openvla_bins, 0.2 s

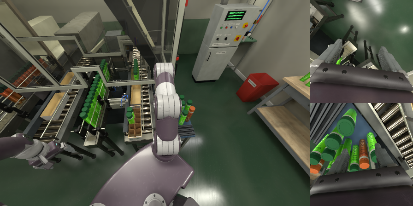R 48 3 928, 6 50 86, -90 -35 27, 66. L -483 285 536, 0 62 79, -71 56 -43, 94. Base. Head -45 52. Camera 1039, 0 -61 -79

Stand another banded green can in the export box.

163 121 142 130 133 132 180 128 128 128 128 128 128 255 128 128 128 128 128
